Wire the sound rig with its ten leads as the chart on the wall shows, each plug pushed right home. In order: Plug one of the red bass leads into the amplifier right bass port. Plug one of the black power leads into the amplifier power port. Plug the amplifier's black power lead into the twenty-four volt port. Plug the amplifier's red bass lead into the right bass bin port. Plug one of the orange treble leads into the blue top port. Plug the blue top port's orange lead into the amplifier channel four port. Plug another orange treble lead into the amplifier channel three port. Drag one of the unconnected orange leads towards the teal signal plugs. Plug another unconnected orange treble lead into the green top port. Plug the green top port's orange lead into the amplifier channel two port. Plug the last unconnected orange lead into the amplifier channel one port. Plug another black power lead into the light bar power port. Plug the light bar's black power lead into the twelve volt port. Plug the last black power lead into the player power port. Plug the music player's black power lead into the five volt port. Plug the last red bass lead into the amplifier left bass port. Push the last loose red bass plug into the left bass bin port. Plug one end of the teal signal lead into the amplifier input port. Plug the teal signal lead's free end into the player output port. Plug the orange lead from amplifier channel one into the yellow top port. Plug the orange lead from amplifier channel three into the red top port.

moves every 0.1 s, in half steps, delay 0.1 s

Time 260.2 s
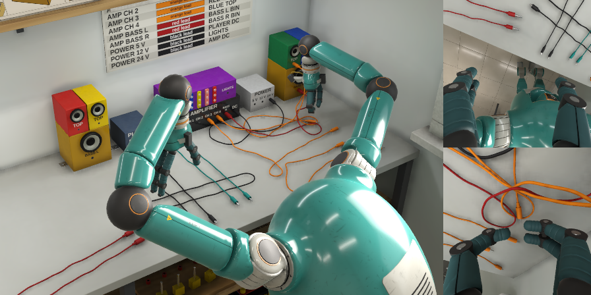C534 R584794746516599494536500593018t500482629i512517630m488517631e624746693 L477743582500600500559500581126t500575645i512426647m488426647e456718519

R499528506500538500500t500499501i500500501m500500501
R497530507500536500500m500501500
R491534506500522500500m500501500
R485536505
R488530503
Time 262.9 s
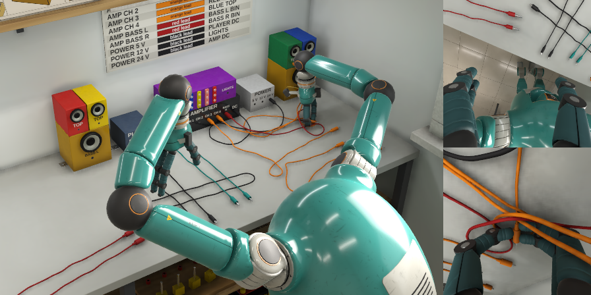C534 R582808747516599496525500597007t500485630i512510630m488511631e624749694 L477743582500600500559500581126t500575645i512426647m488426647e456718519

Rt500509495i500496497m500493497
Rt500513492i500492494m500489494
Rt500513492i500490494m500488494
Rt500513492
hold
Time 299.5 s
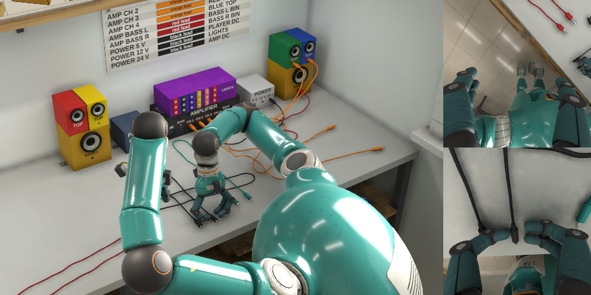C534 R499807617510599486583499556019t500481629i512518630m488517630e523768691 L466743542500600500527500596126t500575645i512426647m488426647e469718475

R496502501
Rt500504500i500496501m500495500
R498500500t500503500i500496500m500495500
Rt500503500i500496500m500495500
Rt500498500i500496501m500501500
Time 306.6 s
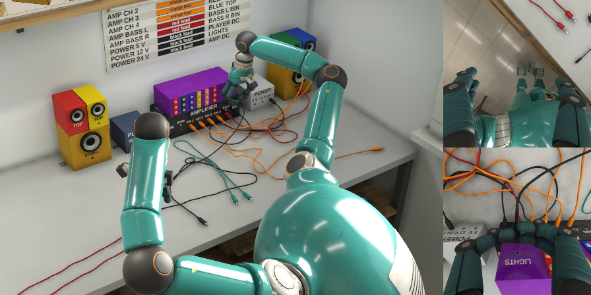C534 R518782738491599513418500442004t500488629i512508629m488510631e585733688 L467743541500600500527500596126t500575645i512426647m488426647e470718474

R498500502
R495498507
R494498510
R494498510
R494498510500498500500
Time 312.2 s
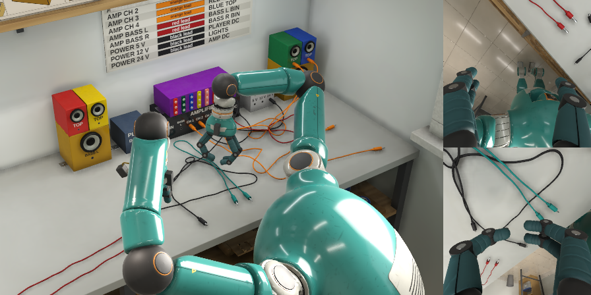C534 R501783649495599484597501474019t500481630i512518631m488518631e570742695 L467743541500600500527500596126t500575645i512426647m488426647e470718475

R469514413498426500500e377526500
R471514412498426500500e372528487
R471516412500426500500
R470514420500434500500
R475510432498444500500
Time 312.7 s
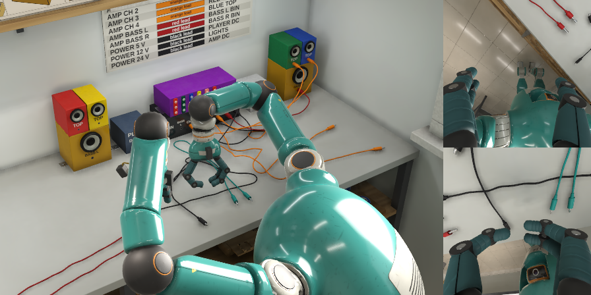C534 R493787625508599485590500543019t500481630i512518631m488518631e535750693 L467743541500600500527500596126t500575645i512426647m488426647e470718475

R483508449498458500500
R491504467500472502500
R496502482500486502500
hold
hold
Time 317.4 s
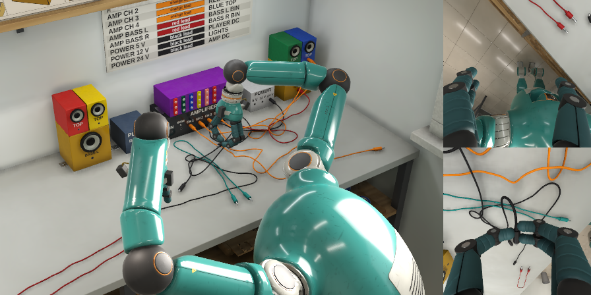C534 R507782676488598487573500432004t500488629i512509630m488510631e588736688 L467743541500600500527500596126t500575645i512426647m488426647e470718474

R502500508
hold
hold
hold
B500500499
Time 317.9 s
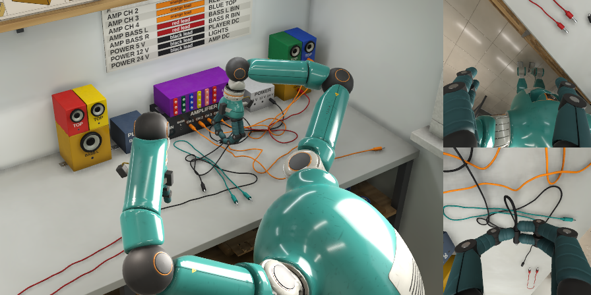C534 R507782678487598488569501427004t500488629i512508630m488509631e589736687 L467743541500600500527500596126t500575645i512426647m488426647e470718475

B500500489
B500500471
B501500455
B501500449
B500500453
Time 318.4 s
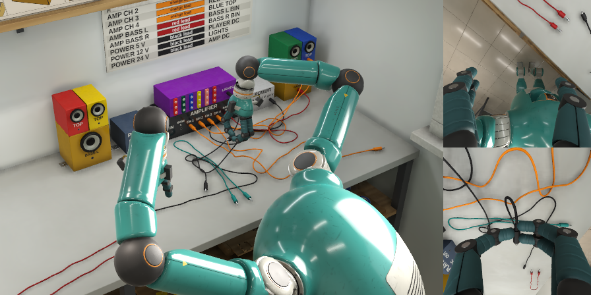C534 R517782683486598489563501422004t500488629i512508630m488509631e599736685 L466743549500600500535500594126t500575645i512426647m488426647e464718482

B500500467
hold
hold
B500500500
hold
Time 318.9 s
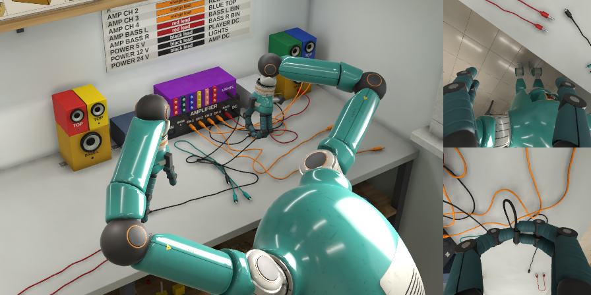C534 R529782687485598491555501417004t500488629i512508630m488509631e612736682 L466743559500600500544500590126t500575645i512426647m488426647e457718493

hold
hold
R481484488498504502500
R461466474495510507500
R444450461494516510500
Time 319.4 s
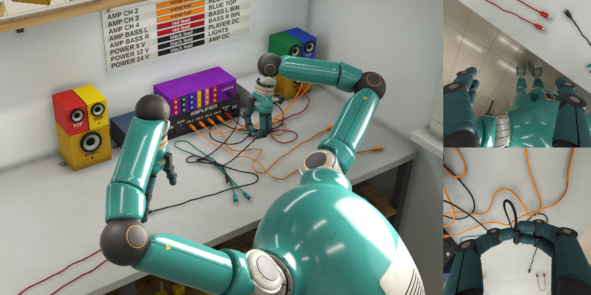C534 R528781686484598491554501416004t500488629i512508630m488509631e611736682 L466743560500600500544500590126t500575645i512426647m488426647e457718493

R433442455492518512500
R428438452491518514500
R428434452493520514500
R431428458493520516500
R435424463494522518500t500511493i500493496m500489494
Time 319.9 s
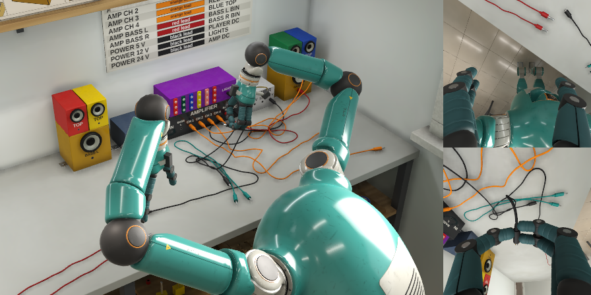C534 R510765674471595488539500408004t500488629i512508630m488509631e594741692 L466743560500600500544500590126t500575645i512426647m488426647e457718493

R438418469494522518500t500510494m500490495e407502514
R441416474495522515500e411490505
R450426478497520515500
R459442482497516513500t500511493m500489494
R473462489498510509500t500511494m500490495
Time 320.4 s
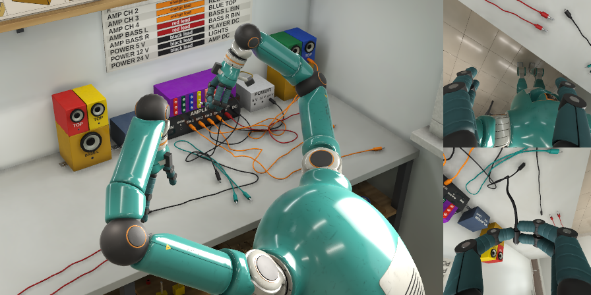C534 R493743666455589491520500402004t500488630i512508630m488509631e569741696 L466743560500600500544500590126t500575645i512426647m488426647e457718493

R482476494499506506500
hold
hold
R500500500
hold
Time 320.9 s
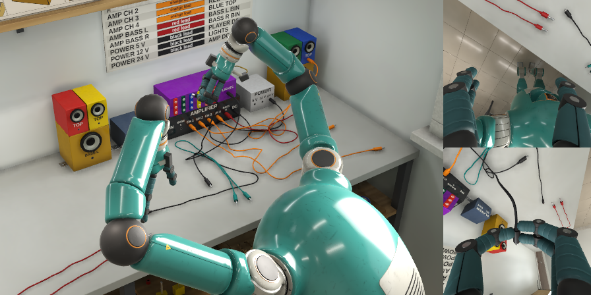C534 R489737664451587493514500401003t500488630i512508630m488509632e564740695 L466743560500600500544500590126t500575645i512426647m488426647e457718493

R505500503500502500500
R524498517500510500500
R548496534500518500500
R571494552500526500500
R586492565500532500500
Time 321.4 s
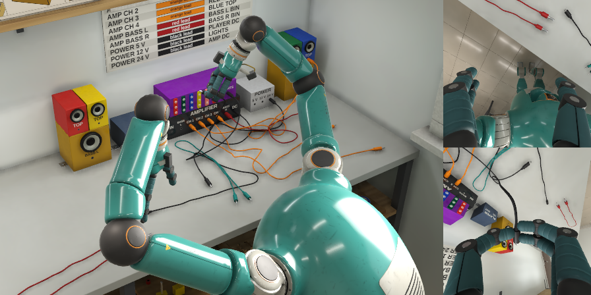C534 R496737669450587497505500400003t500488630i512508630m488510632e569740695 L466743560500600500544500590126t500575645i512426647m488426647e457718493

R593492568500536500500
R593492568500536498500
R593492568500536498500
R591492568500536500500
R591492568500536500500e579498466
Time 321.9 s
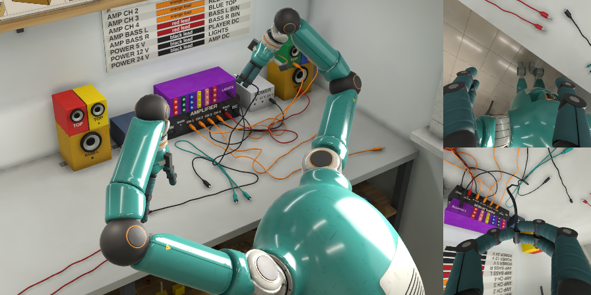C534 R521734689452587514472499404003t500488630i512508630m488509632e596739691 L466743560500600500544500590126t500575645i512426647m488426647e457718493

R591494570500536498500e572500464
R587506571499536496500t500511493i500492496m500489494e579488448
R579524571498534492500i500493496e574484443
R562550568494530489500i500492496
R545574566489528486500t500513492i500491495m500488493
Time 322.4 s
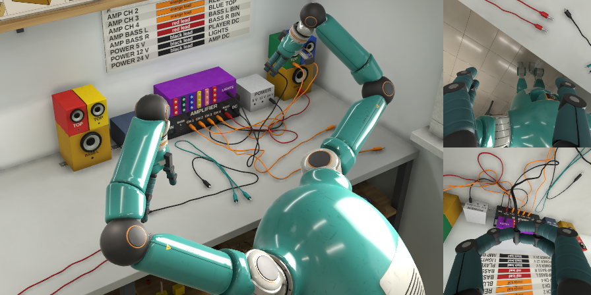C534 R545737709462589527442500418003t500488630i512508630m488509632e618737679 L466743559500600500544500590126t500575645i512426647m488426647e457718493

R537586566488526484500t500514490i500490494m500487492
R536588564486526485500m500486492
R536588562487524486500
R533590565487522486500i500490494
R523590569490520484500
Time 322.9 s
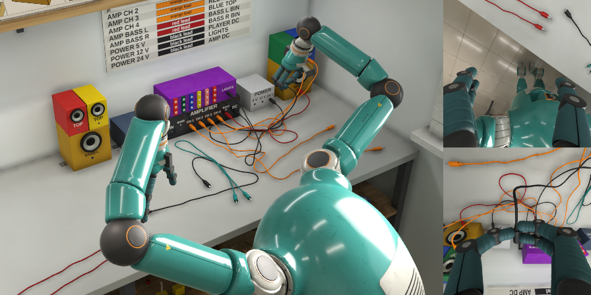C534 R556761726481596522425500434003t500488630i512508630m488509632e623737674 L466743559500600500544500590126t500575645i512426647m488426647e457718493

R511588571494514483500
R498588574500508482500
R486586577504504481500
R472582578505502487500
R463578576504500491500
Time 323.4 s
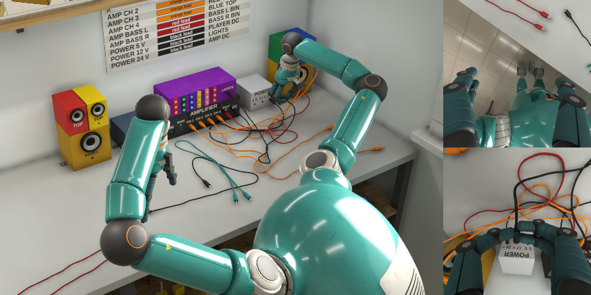C534 R557785746499598520419511442003t500488630i512508630m488509632e613738682 L466743559500600500544500590126t500575645i512426647m488426647e457718493

R466570561
R471560543
R479540525
R488524513
R495510505t500513491i500491495m500487493
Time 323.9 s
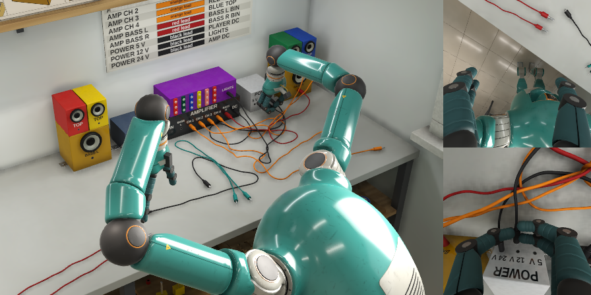C534 R550801759502598521420514442003t500488630i512508630m488509632e600743691 L466743560500600500544500590126t500575645i512426647m488426647e457718493

Rt500511493i500493496m500489494
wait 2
R498500502
R495498507
R493498508
R492498508
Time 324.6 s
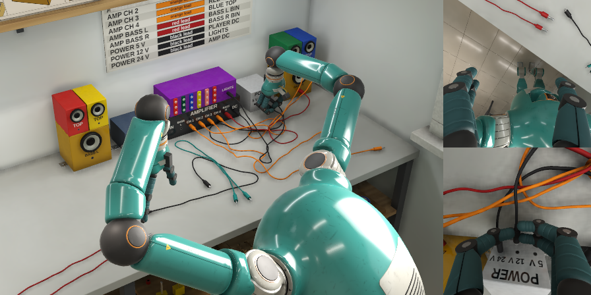C534 R549802760501598521420514442003t500488630i512508630m488509632e598744692 L466743560500600500544500590126t500575645i512426647m488426647e457718493

R492498510
R492496510
R494496510500498500500
R494498510
R494500510
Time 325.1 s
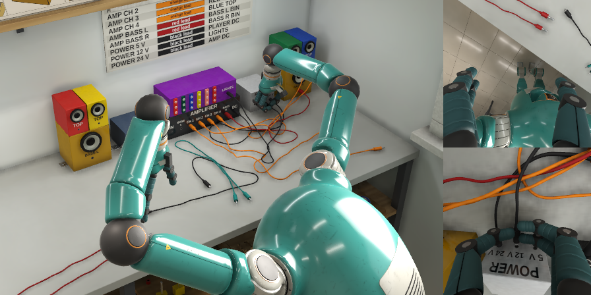C534 R547801762501598521420514441003t500488630i512508630m488509632e596745693 L466743560500600500544500590126t500575645i512426647m488426647e457718493

R494504510
R495506507
R495504507
R495500507i500492496
R492498510t500513491i500491495m500487493
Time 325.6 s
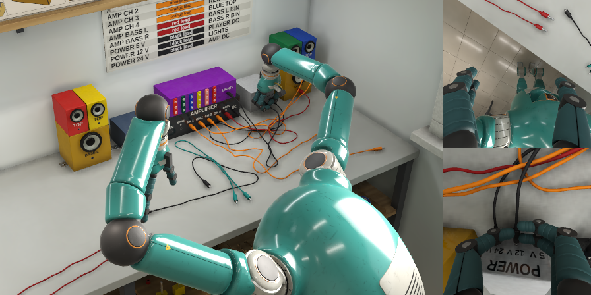C534 R546802764501598521420514441003t500488630i512508630m488509632e593747694 L466743559500600500544500590126t500575645i512426647m488426647e457718493

R490498512502500502500t500515490i500490494m500486492
R489500515
R487500515505500503500
R485500518
R485500518503500503500
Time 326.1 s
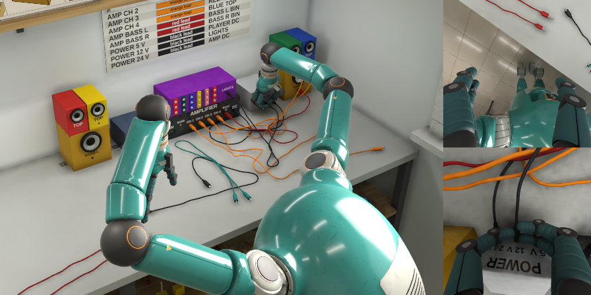C534 R545802766501597523420514441003t500488630i512508630m488510632e591747695 L466743559500600500544500590126t500575645i512426647m488426647e457718493

R485498516505500503500
R485500516
hold
R497504503500500500500
R497502503
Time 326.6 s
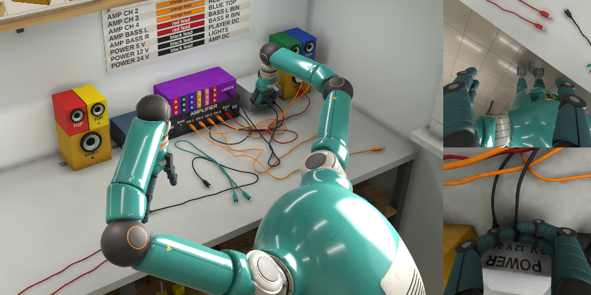C534 R544802766501597524420515442003t500488630i512508630m488510632e591747695 L466743559500600500544500590126t500575645i512426647m488426647e457718493

hold
hold
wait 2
R491500506500498502500
R490500508
hold
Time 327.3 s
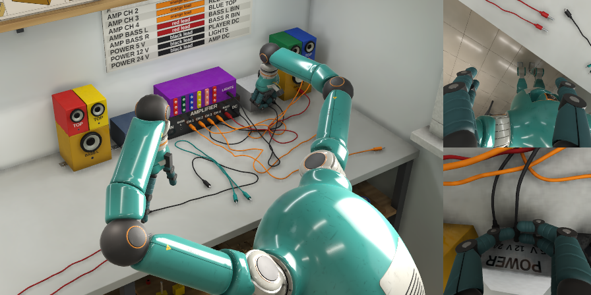C534 R544802766501597524420515442003t500488630i512508630m488510632e592747695 L466743559500600500544500590126t500575645i512426647m488426647e457718493

hold
hold
R495500503t500513490i500491495m500487492
R498500498t500506495i500498498m500495496
Rt500498498i500506500m500504498
Rt500495500i500509501m500507499
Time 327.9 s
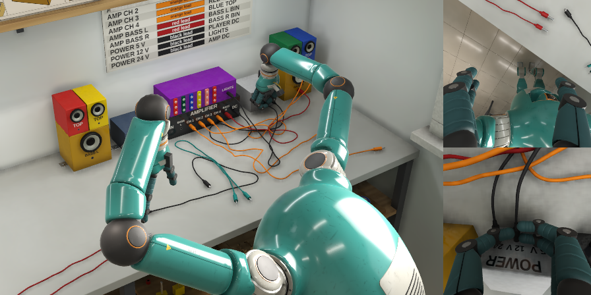C534 R544802766500597524420514442004t500487630i512508629m488510632e593747694 L466743560500600500544500590126t500575645i512426647m488426647e457718493

R496500499t500494500i500509501m500508499
R498500498t500495500i500505501m500505500
Rm500502500
Rt500499500
Rt500501500
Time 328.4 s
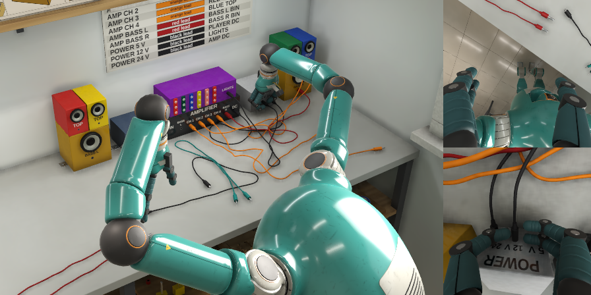C534 R544802766500597524420514441018t500481629i512517630m488517630e592747694 L466743560500600500544500590126t500575645i512426647m488426647e457718493

hold
R502500500
hold
R502500500
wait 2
R507472492498500500500
R515444482
R528432459495500505500
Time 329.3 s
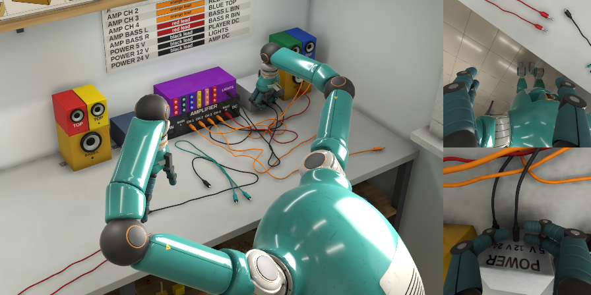C534 R545800765500597523420514441017t500482629i512517631m488517630e593746694 L466743560500600500544500590126t500575645i512426647m488426647e457718493

R541434436490502510500t500499500i500501500m500501500
R548440420488510513500
R544450413488522511500
R529466416492542508500
R512482422495562505500e544488466
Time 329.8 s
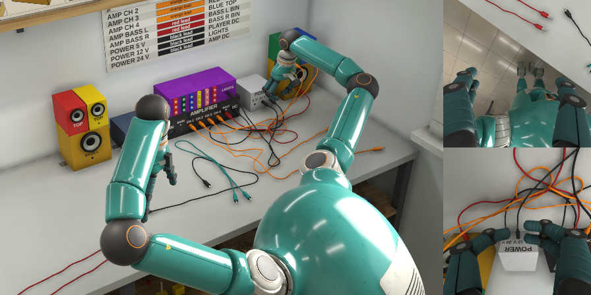C534 R555783748493598517415503448019t500481629i512518631m488517630e610738684 L466743559500600500544500590126t500575645i512426647m488426647e457718493

R499494431495572503500
R495498438496572501500
R493500440498572498500
R493500440498572500500
R493500442498572500500
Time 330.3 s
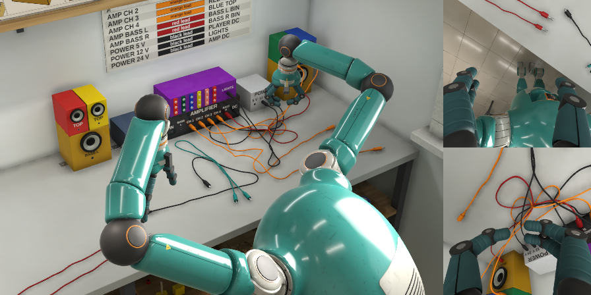C534 R556780729502598518400500508019t500481629i512518631m488518630e617734678 L466743560500600500544500590126t500575645i512426647m488426647e457718493

R493500442498572500500e498494498
R493500442498572500500e496498501
R492498442498572500500
R493500450498562500500
R495500460498550500500
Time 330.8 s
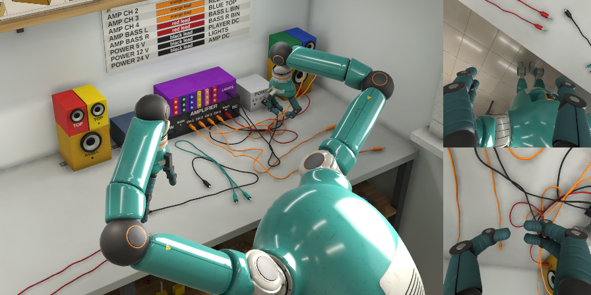C534 R554780713512598513427500569019t500481629i512518631m488518630e616732677 L466743560500600500544500590126t500575645i512426647m488426647e457718493

R498500474498534500500
R499500486500520500500
R499500494500510500500
R500500498
hold
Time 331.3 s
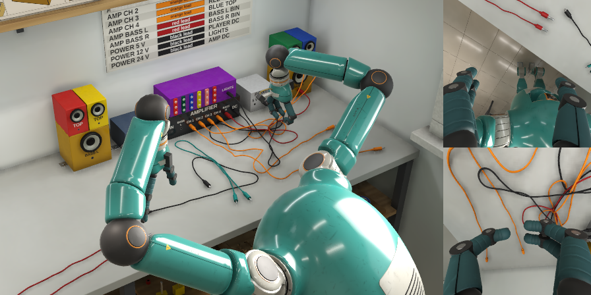C534 R553780707515598509450500587019t500481629i512518631m488518630e615731677 L466743560500600500544500590126t500575645i512426647m488426647e457718493

hold
B501502502
B505508507
B511516516
B516523524
B519528529
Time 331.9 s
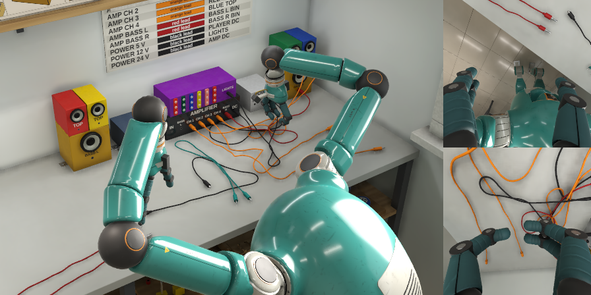C534 R547780705514599509448500585019t500481629i512518631m488518630e609731675 L463742556500600500542500591126t500575645i512426647m488426647e455718489

B521531531
B522531532
B520529530
B517525525
B512518518
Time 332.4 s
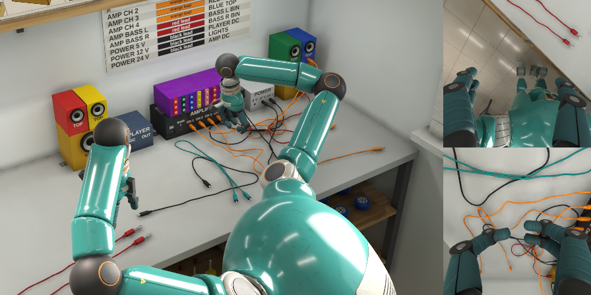C534 R512780691514598511438500579019t500481629i512518631m488518630e578731670 L446743533500600500531500595126t500575645i512426647m488426647e446718466

B507510511
hold
hold
hold
hold
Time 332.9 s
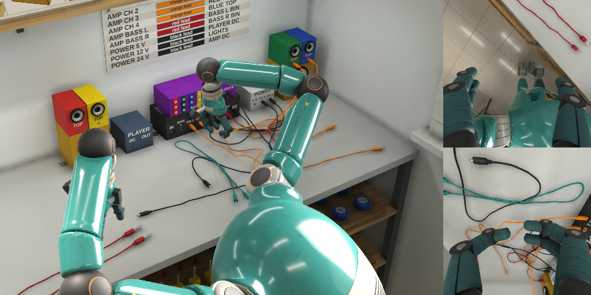C534 R502780686513599511436500576019t500481629i512518631m488518630e568731667 L442743526500600500528500596126t500575645i512426647m488426647e444718459

hold
hold
hold
R496504491500518500500
R491506479500536500500
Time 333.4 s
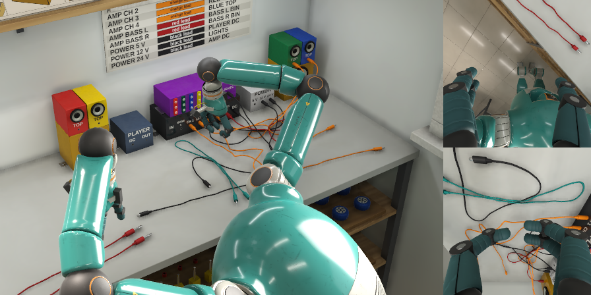C534 R502780686513599511436500576019t500481629i512518631m488518630e568731667 L441743526500600500528500596126t500575645i512426647m488426647e444718459

R488510472500552500500
R486512466500564500500
R486512464498568500500
R486512462498568500500e484504510
R484512463500570500500
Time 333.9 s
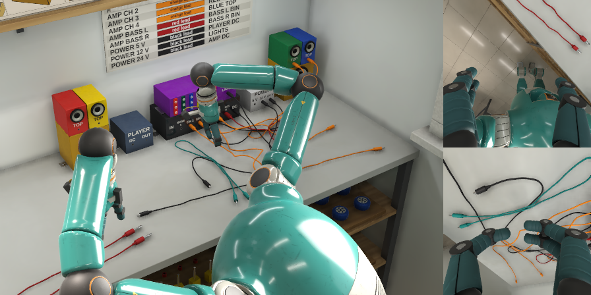C534 R499782678517599504480500598019t500481629i512518631m488518630e564730668 L441743526500600500528500596126t500575645i512426647m488426647e444718459

R484512465500570500500
R486512464498570500500
R488512464498570500500
R488512464500568500500
R486512464500568500500e500498498
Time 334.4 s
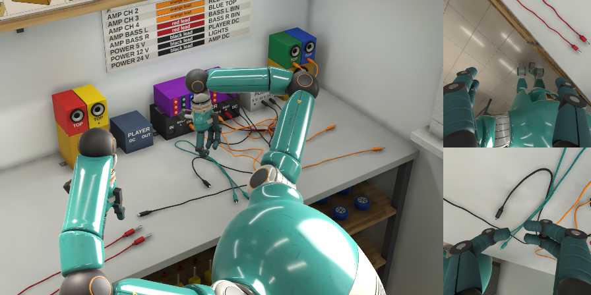C534 R495786667515599492550500587019t500481629i512518631m488518630e561729669 L441743526500600500528500596126t500575645i512426647m488426647e444718459

R487510468498558500500
R490510473498548500500
R494506483500534500500
R496504491500518500500
R497500497500508500500
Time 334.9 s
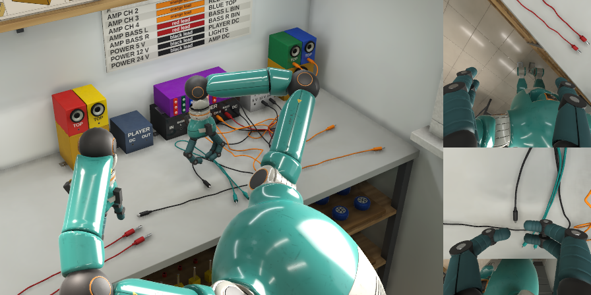C534 R492788660510599486581500558019t500481629i512518631m488518630e561728668 L441743526500600500528500596126t500575645i512426647m488426647e444718459

R500500500
hold
hold
R502526498
R503554497
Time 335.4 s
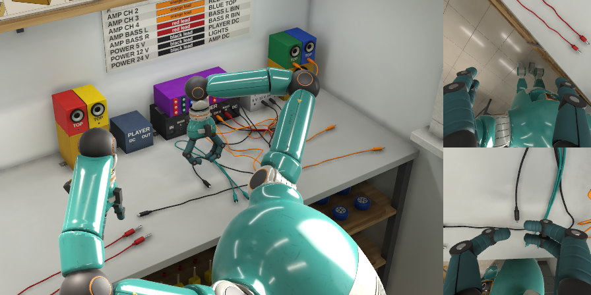C534 R492791659510599486583500555019t500481629i512518631m488518630e562728668 L441743526500600500528500596126t500575645i512426647m488426647e444718459

R503566495498502500500
R501562496
R502552498
R502542500
R500528500
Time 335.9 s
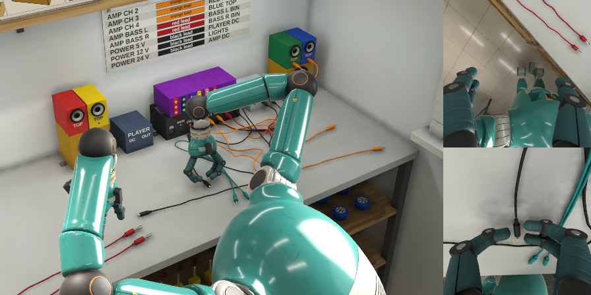C534 R493805658510598485584500555019t500481629i512518631m488518630e560728669 L441743526500600500528500596126t500575645i512426647m488426647e444718459

R498516500
hold
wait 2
R500502498t500505500i500496501m500495500
hold
R500500498t500505500
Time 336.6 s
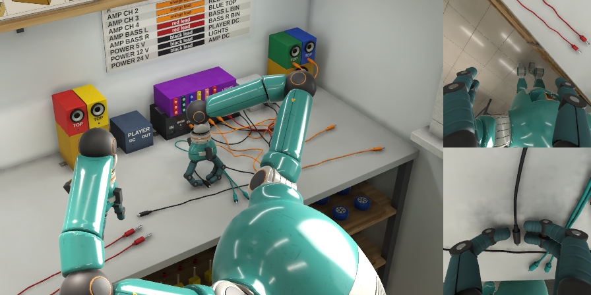C534 R493808658510598485584500555018t500482629i512517629m488517630e559729669 L441743526500600500528500596126t500575645i512426647m488426647e444718459

Rt500503500i500496501m500495500
Rt500503500i500496501m500495500
Rt500503500i500496501m500495500
Rt500498500i500496501m500501500
Ri500498501
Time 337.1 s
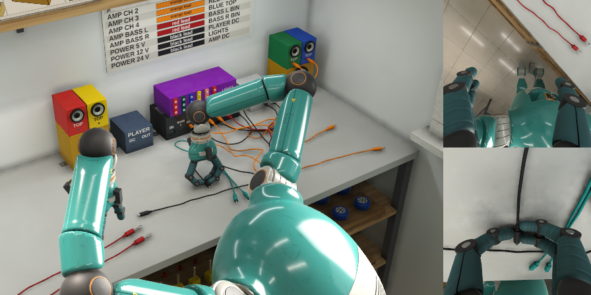C534 R493808658509598485584500555006t500487630i512511630m488511631e559729669 L441743526500600500528500596126t500575645i512426647m488426647e444718459

Rt500505497i500497499m500495498
Rt500511494i500494496m500491495
Rt500514491i500491494m500488493
Rt500513491i500490494m500488493
Ri500491495
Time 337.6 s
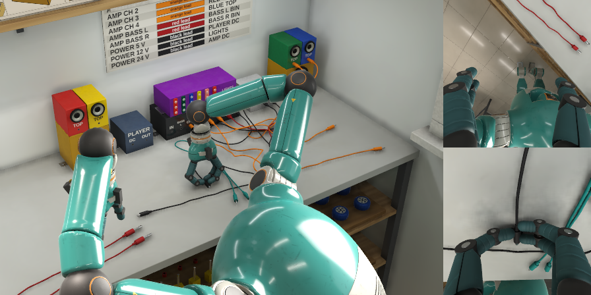C534 R493808658509598485584500555004t500488629i512509630m488510630e559729669 L441743526500600500528500596126t500575645i512426647m488426647e444718459

R496486499500496502500t500512493i500493496m500489495
R483460496500490502500t500513492i500492496m500488494
R456446487501478506500t500510494i500495497m500490495
R421452476501464514500i500494497m500490495
R398466471497454523500t500510494
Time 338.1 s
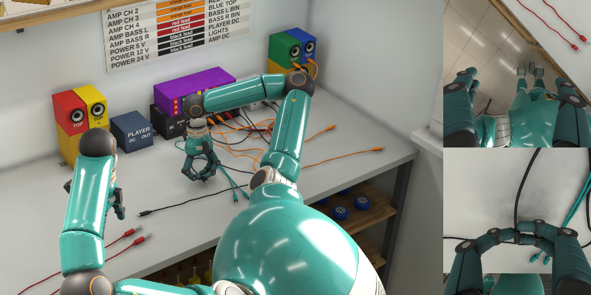C534 R488800657508599486579502562004t500488630i512508630m488510631e557731671 L442743526500600500528500596126t500575645i512426647m488426647e444718459

R388482467493450526500t500511493
R384490466493450526500t500512492i500492496m500488494
R384492466493450524500t500514491i500491495m500487493e388590522
R382494466494452520500e376576503
R381494469501454516500i500491494e366564484
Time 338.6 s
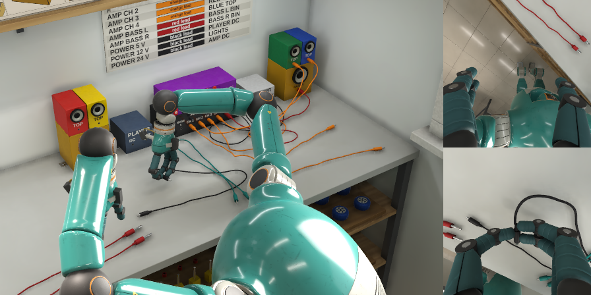C534 R458795648494598481541520589004t500488630i512508630m488510631e531755682 L441743526500600500528500596126t500575645i512426647m488426647e444718459

R379496471507454513500i500490494m500486492e366544468
R379498473512454510500
R381498473512454510500e384498446
R381496473513454512500e399484440
R382494477513452514500e408482434
